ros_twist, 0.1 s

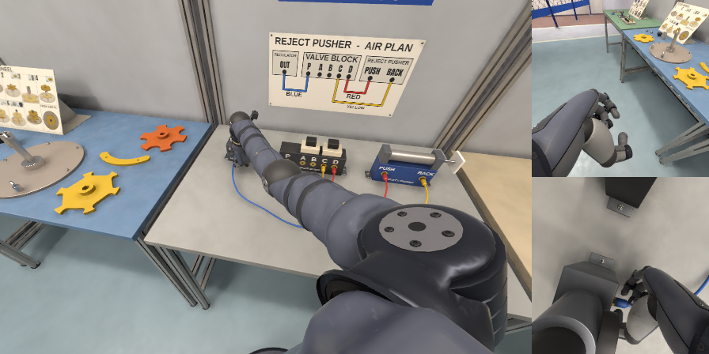R 718 -428 40, 71 18 -68, -63 -27 -72, 14, tips 17 26 106, 17 68 108, 6 44 72, -10 41 63, -22 39 57. L 438 384 238, 28 -52 -81, -82 -57 8, 14, tips 17 -26 107, 17 -68 108, 7 -43 74, -10 -40 66, -21 -39 60. Base. Head -42 45. Camera 111 -54 635, 52 -47 -71, -67 -74 0

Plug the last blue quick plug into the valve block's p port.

right_twist: {linear: {x: -0.051, y: 0.013, z: 0.063}, angular: {x: -0.06, y: -0.06, z: 0.17}}
right_gripper: {position: 0.014}
right_thumb: {thumb_x: 0.000, thumb_y: 0.000, thumb_z: 0.000}
right_index: {index_x: 0.000, index_y: 0.000, index_z: 0.000}
right_middle: {middle_x: 0.000, middle_y: 0.000, middle_z: 0.000}
right_ring: {ring_x: 0.000, ring_y: 0.000, ring_z: 0.000}
right_little: {little_x: 0.000, little_y: 0.000, little_z: 0.000}
left_twist: {linear: {x: 0.000, y: 0.000, z: 0.000}, angular: {x: 0.00, y: 0.00, z: 0.00}}
left_gripper: {position: 0.015}
left_thumb: {thumb_x: 0.000, thumb_y: 0.000, thumb_z: 0.000}
left_index: {index_x: 0.000, index_y: 0.000, index_z: 0.000}
left_middle: {middle_x: 0.000, middle_y: 0.000, middle_z: 0.000}
left_ring: {ring_x: 0.000, ring_y: 0.000, ring_z: 0.000}
left_little: {little_x: 0.000, little_y: 0.000, little_z: 0.000}
cmd_vel: {linear: {x: 0.000, y: 0.000}, angular: {z: 0.00}}
head: {pan: 0.00, tilt: 0.00}
